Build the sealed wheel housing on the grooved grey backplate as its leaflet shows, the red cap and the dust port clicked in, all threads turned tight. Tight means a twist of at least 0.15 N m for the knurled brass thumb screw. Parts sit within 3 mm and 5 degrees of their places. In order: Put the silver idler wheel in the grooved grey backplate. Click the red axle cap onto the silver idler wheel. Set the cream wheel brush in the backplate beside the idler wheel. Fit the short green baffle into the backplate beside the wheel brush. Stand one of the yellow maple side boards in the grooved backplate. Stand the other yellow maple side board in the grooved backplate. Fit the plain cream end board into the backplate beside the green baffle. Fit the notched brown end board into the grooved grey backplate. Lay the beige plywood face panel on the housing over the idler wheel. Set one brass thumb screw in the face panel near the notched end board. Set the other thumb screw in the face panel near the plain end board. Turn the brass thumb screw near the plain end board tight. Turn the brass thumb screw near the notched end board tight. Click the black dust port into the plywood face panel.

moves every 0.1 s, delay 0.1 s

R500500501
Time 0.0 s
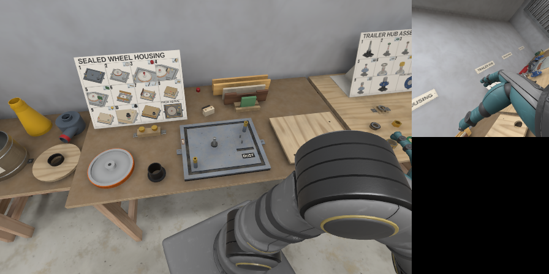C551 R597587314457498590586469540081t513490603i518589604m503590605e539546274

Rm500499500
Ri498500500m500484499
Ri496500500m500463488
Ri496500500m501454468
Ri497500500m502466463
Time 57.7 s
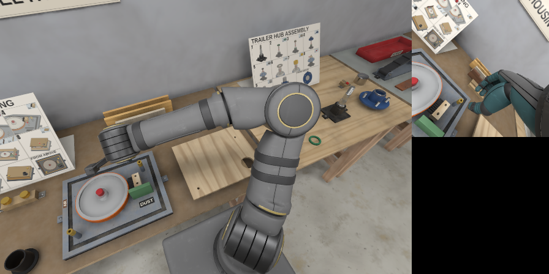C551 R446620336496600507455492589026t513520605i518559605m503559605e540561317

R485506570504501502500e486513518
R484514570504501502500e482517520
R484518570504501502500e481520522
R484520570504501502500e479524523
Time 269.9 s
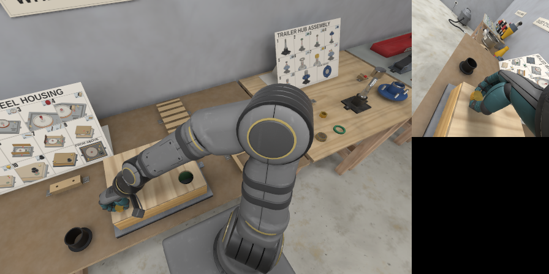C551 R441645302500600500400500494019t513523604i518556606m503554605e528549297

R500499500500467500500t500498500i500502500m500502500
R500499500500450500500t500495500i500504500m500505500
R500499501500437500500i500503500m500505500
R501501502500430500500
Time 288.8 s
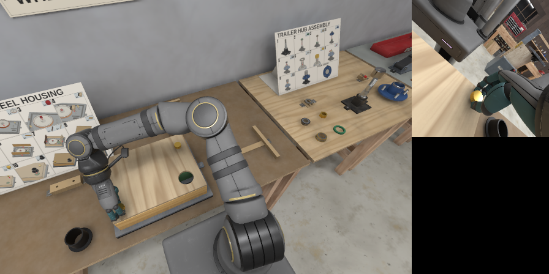C551 R441646302500600501525501403016t510524604i520553605m503552604e508581330

R502499500500570500500t507522492i497484494
R502499500500570500500t507521493m501496498
R502499500500570501500t507520493i498485495
R502499500500570501500t507519493i498486495
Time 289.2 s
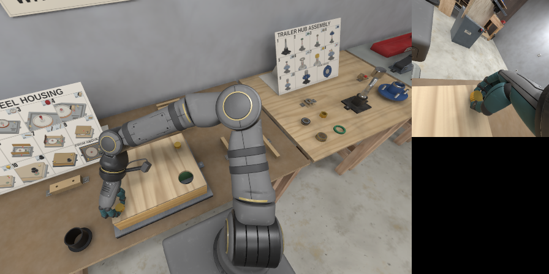C551 R441646302501600501453501412016t511524604i519554605m504552604e524570327

R502500499500571501500t507519494
R502500499500567500500t506518494i498486495m500497499
R502500499500550500500
Rt505519494
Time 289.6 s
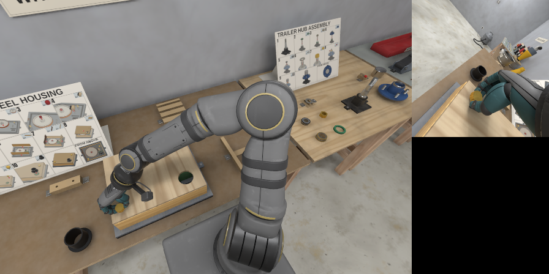C551 R441645302500600500406500467017t512523604i518554606m504552604e529554309

Rt505520493i499485495m500496498
Rt506521493i499484494m500495498
R501500499500501500500t506522492i499483494
R501500499t505523491i500482493
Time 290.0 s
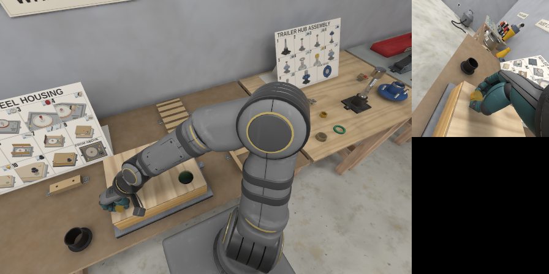C551 R441646302500600500400500492017t513524604i517555606m503552604e528549299

hold
R501500499500499500500t503517495i500486496m501497499
R501500498500498500500t501506499i499495499m500499500
R501500498500496500500t500499500i499501500m500501500
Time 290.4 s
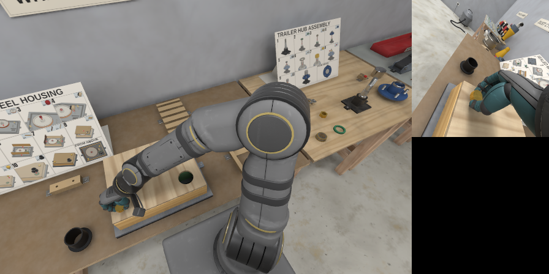C551 R441646302500600500400500493016t514524604i518555606m503551604e528549299

R501500498500492500500t500499500i499501500m500501500
R501500499500484500500t500498500i499502500m500502500
R501499499500467500500t500498500i499502500m500502500
R501499499500449500500t500495500i499505500m500506500
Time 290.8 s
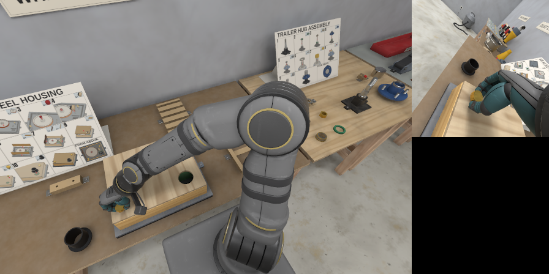C551 R441646302500600500401500486021t513522604i517557606m503554605e528551302

R501500501500436500500t500496500i500504499m501507500
R501501502500429500500t500498500i501502499
R501501502500428500500m500502500
R501501501500427500500
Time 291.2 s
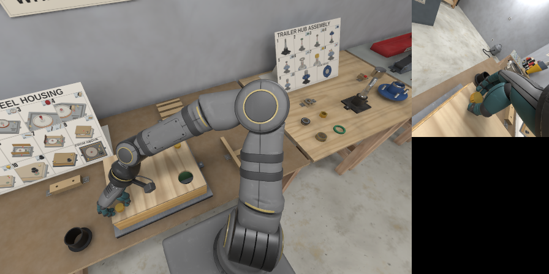C551 R441645302500600500425500434030t513518604i517561605m503561605e529564321

R501501501500427500500
R501501501500427499500
R501500501500427499500
R501499500501427499500
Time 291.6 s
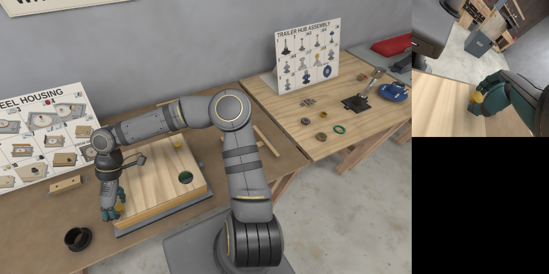C551 R441646302499600500494500400031t513518604i517561605m503561605e516579331

R501499500500427500500
R501499500501427500500
R501499500500427500500m501500500
R501498500501430500500
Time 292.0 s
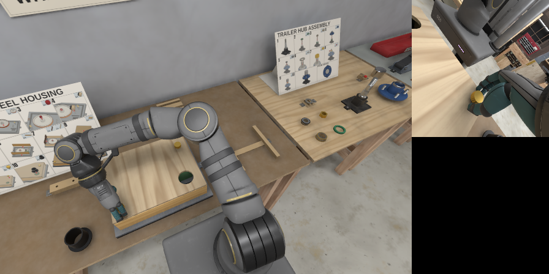C551 R441646302499600500566500425031t513518604i517561605m503561605e499586328

R501498499501448499500
hold
R501498500
R501499501500496500500
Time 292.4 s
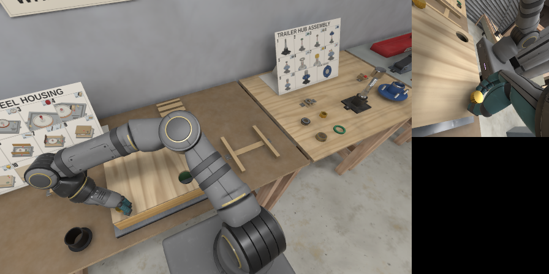C551 R442646302500600500597500477031t513518604i517561605m504561605e490586323

R501499501
hold
hold
R501499500500502500500t500502500i500498500m500498500
R501499500500503500500t500505500i500496500m500496500
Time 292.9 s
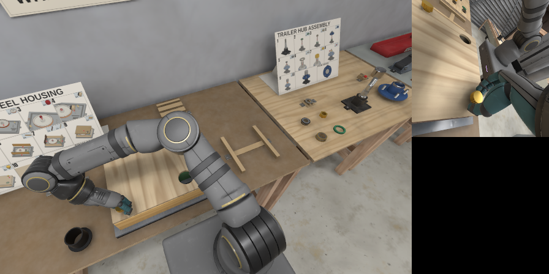C551 R441646302500600500598500481031t513518604i517561605m504561605e490586323

R500499501500504500500i500496500m500496500
R500500501500506500500t499504500i500496500m500496500
R501500501500511500500t499499500i500496500m500496500
R501500500500520500500i500498500m500496500
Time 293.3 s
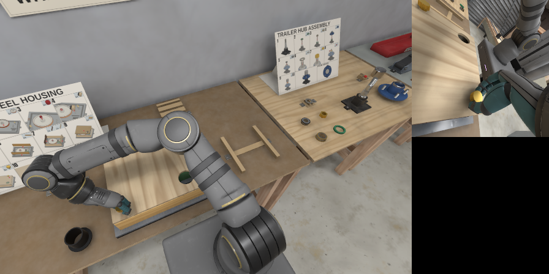C551 R441646302500600500597500477022t513522604i517557605m504556605e490586323

R501499501500537501500t501510498i500495499m500499500e515501512
R500500501500553501500t502520494i500489496m500497498
R501499501500566500500t503527490i499484494m500494497
R501499500499572500500t504524491m500493497
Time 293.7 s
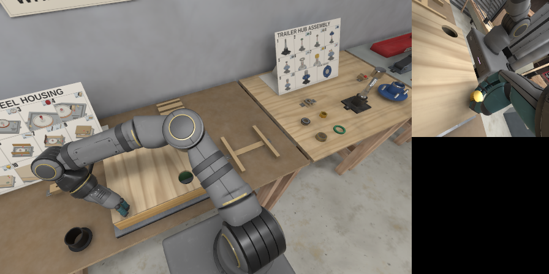C551 R441646302500600501586501448018t512523604i518555605m504554605e494586326

R501499500499574500500t505525491i499484494m500492497
R501499500499575500500
R501499500499575500500
R501499500499575500500t505525490
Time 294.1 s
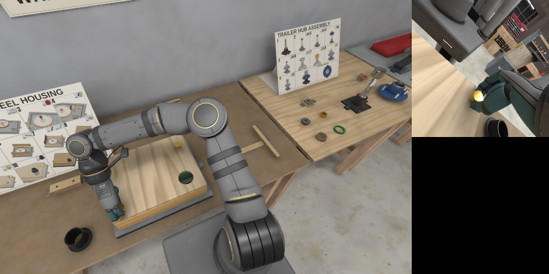C551 R441646302500600501526501403017t511524604i517554605m503553604e508582331

R501499500499575500500
R501499500500574500500
R501499500500574500500
R501499499500574501500
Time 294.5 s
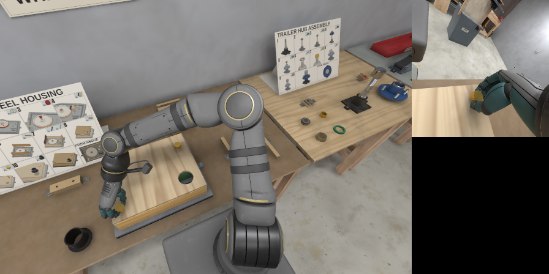C551 R441646302501600500449501414017t511524604i517554605m503553604e524570326

R501499499500575501500
R501499499500571501500
R501500500500553501500
hold
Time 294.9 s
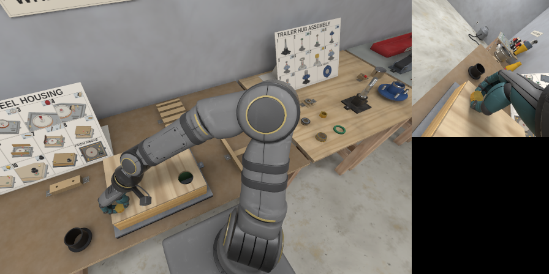C551 R441646302501600500403501476017t511524604i517554605m503553604e529553306

hold
hold
hold
hold
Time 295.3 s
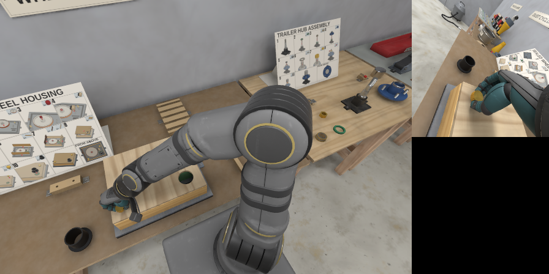C551 R441646302500600500400500503017t511524604i517554605m503553604e526548294

R501499500500499500500t505519494i500487496m500495498
R501499500500497500500t502507498i500496499m500498499
R501499500500492500500t500499500i500501500m500501500
R500499500500485500500t500499500m500501500
R500499500500468500500t500498500i500501500m500501500
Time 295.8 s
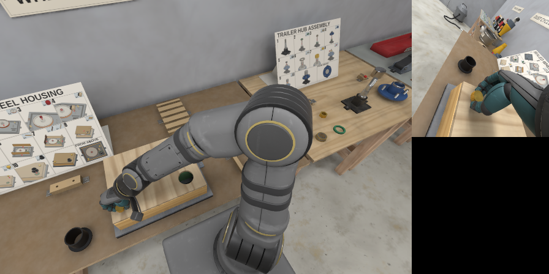C551 R441646302500600500400500499020t511523604i518556605m503555605e527548295

R500499500500451500500t500498500i500502500m500502500
R501500501500438500500t500495500i500504500m500505500
R501501502500431500500t501495500
R501501502500429500500t502497500i500502500
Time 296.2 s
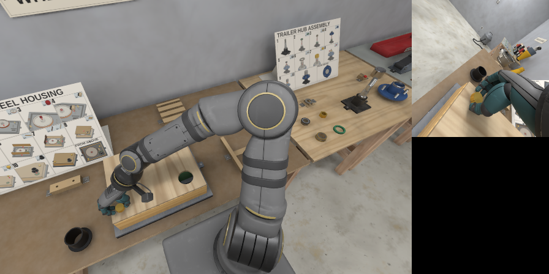C551 R441646302500600500413500451027t511519604i518559605m503558605e530557313

R501501502500429500500t502499500
R501501501500429499500t501501500
R501501501500429499500
R501500500500428499500
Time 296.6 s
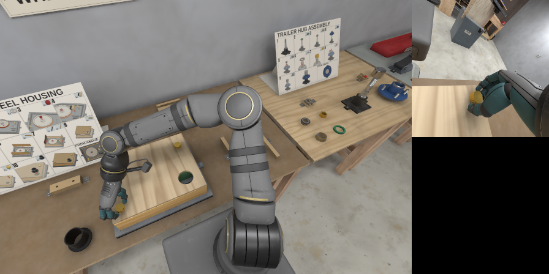C551 R441646302500600500471500404030t513518604i518560605m503560605e523574330

R501500500500428499500
R501499500500428500500
R501499500500428500500
R501499500500428500500
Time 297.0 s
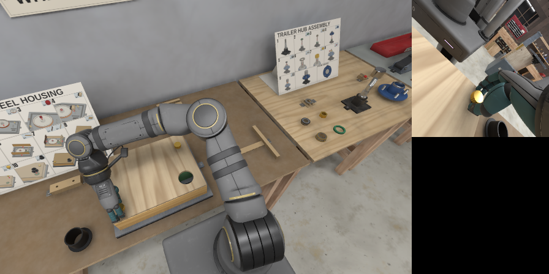C551 R441646302499600500546500411030t513518604i518560605m503560605e505584331

R501499500501432499500
R501498500501450499500
R501498500501471499500
hold
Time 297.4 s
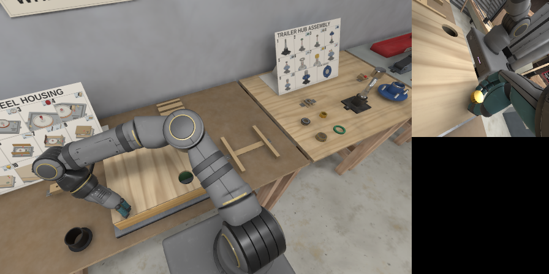C551 R441646302500600500591500459030t513518604i518560605m503560605e493587325

hold
hold
hold
R501499500500501500500t500502500i500498500m501498500
R501499500500502501500t500504500i500495500m501496500
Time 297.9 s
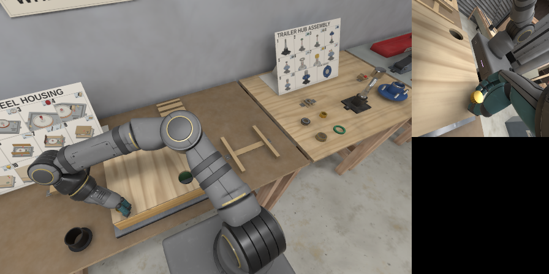C551 R441646302500600500593500464029t513518604i518560605m503560605e491587324

R501499500500504501500t500504500m500496500
R501499500500506500500t500504500i500495500m500496500
R501499501500511500500t500499500i500496500m500496500
R501499501500520500500t501508498i500495498m500499499
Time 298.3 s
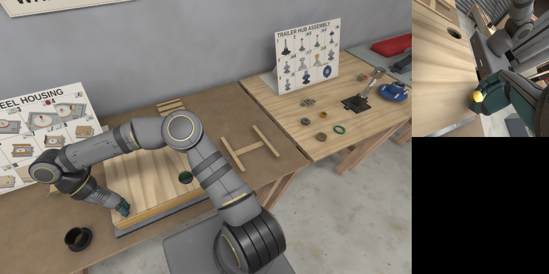C551 R441646302500600501592500460021t513521604i518555605m503555605e492587325

R501500501500535500500t502519494i499489496m500497498e518501512
R501500501500551500500t503526490i499485494m500494497
R501499500499562500500
R501499500499567500500i499484494m500494498
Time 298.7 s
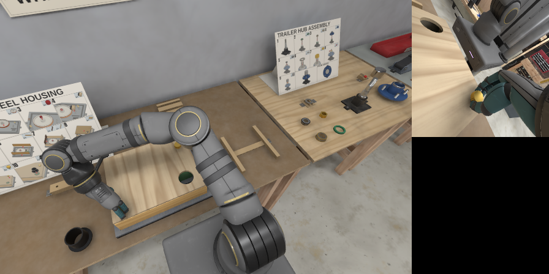C551 R442646302500600501571501430017t511524604i518554605m503553604e496586327

R501499500499569500500
R501499500500570500500t505524491
R501499500500570500500
R501499500500570501500
